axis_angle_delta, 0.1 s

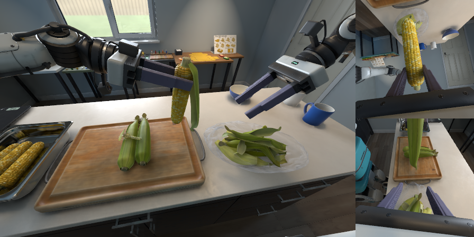R 423 -291 226, 10 67 -74, 97 -23 -7, 74. L 449 -100 318, -9 -95 -31, 100 -9 0, 46. Base. Head -12 41. Camera 153 -17 453, 74 -16 -66, -21 -98 0

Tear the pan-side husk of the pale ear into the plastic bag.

right position: 0.6 3.1 1.1; rotation: 0.92 -0.31 0.22 9.3
left position: 0.0 0.0 0.0; gripper: 3.7
base: 0.0 0.0 0.0
head: -0.1 -0.1
